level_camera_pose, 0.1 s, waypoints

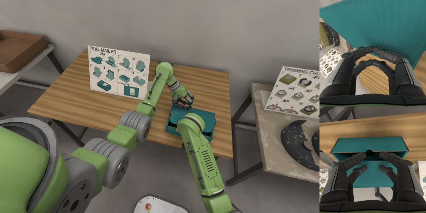R 140 677 363, 13 89 44, -96 0 29, 30, tips 18 -23 147, 18 23 146, -18 23 146, -18 -23 146. L 159 671 507, 55 82 -17, -78 58 23, 0, tips 18 6 141, 18 -4 143, -18 -5 141, -18 5 142. Base. Camera 1587, 0 80 60, 100 0 0
R535669341513589544404500529030t500500500i500500500m500500500r500500500 L540668377555582483422558523000t500500500i500500500m500500500r500500500 B500500500

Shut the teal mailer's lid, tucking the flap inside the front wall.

Rm500500501r500501500 Lt500498498i500509495m500508496r500492496 B500499500
